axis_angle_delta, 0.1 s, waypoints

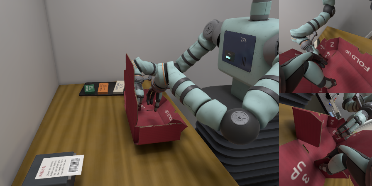R 467 -143 30, 21 1 -98, -1 100 1, 0, tips 14 33 104, 18 42 106, 4 43 104. L 419 -25 91, 12 0 -99, -11 99 -2, 47, tips 13 -10 105, 18 -71 106, 3 -69 106. Base. Camera 620 700 481, -18 -90 -40, -98 19 0

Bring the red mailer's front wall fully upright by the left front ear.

right position: 0.0 0.0 -0.3; rotation: -0.73 0.58 0.37 0.5; thumb: 0.6 2.7 -1.5; index: -0.3 -2.1 -1.1; middle: 0.0 -0.7 -0.3
left position: 0.1 6.9 2.2; rotation: 0.20 -0.88 -0.43 5.5; gripper: 3.3; thumb: 0.0 -0.7 0.0; index: 0.0 1.0 0.0; middle: 0.0 0.9 0.0
base: 0.0 0.0 0.0
